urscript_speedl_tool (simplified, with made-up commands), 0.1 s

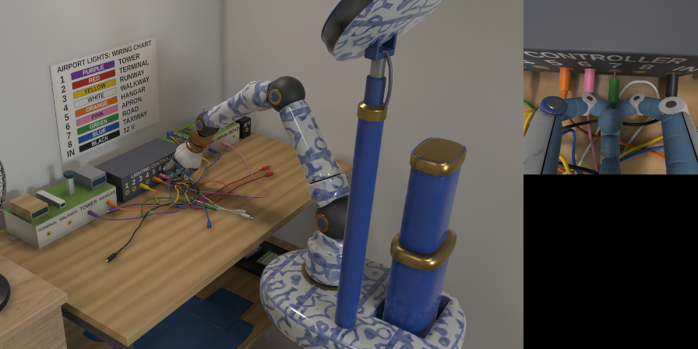R -239 936 1745, -43 87 25, 83 26 50, 10, tips 0 -7 130, 9 8 130, 18 -11 96. Base. Camera 960, 2 46 89, 100 -4 0

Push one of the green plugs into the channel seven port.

speedl(in_tool([0.000, 0.000, 0.000, 0.00, 0.00, 0.00]), a=5)
rq_move(242)
set_thumb([0.000, 0.000, 0.000])
set_index([0.000, 0.000, 0.000])
set_middle([0.000, 0.000, 0.000])
set_base([0.000, 0.000, 0.00])
